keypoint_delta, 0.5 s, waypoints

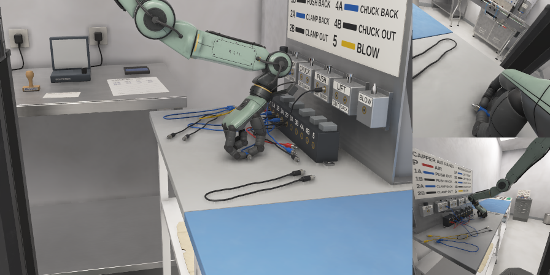R 104 476 1248, 12 99 -10, -94 7 -34, 0, tips 22 42 128, 25 67 130, 8 53 80, -13 49 72. Base. Camera 477, 0 32 95, 100 1 0

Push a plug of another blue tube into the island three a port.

R505453496518495537520500517t504523488i504479487m500501497r500501497 B500500500
